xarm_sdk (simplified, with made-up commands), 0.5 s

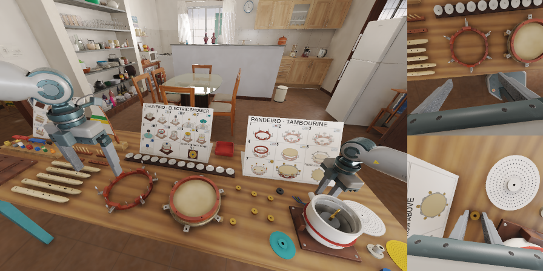R 599 -439 14, 0 0 -100, -99 -16 0, 35. L 419 397 236, 0 0 -100, 0 -100 0, 128. Base. Camera 142 13 582, 82 13 -55, 15 -99 0
right.set_servo_cartesian([598.8, -439.0, 13.9, -179.9, 0.1, -81.0])
right.set_gripper_position(234)
left.set_servo_cartesian([418.7, 396.8, 236.5, 180.0, 0.1, 0.1])
left.set_gripper_position(850)
base.move(0.0, 0.0, 0.0)

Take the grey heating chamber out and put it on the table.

right.set_servo_cartesian([595.2, -437.1, 84.3, -179.8, 0.1, -81.0])
left.set_servo_cartesian([418.6, 396.9, 236.5, 180.0, 0.0, 0.1])
base.move(-0.1, 0.0, 0.0)
